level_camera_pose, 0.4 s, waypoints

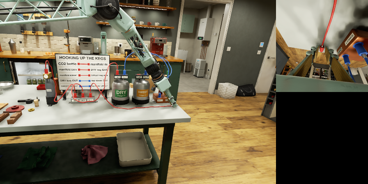R 292 467 1121, 55 82 14, -25 0 97, 30. Camera 497, 2 33 94, 100 -5 0
R573617530555582514475500597030

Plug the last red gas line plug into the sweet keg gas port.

R573617530555582515475499597000
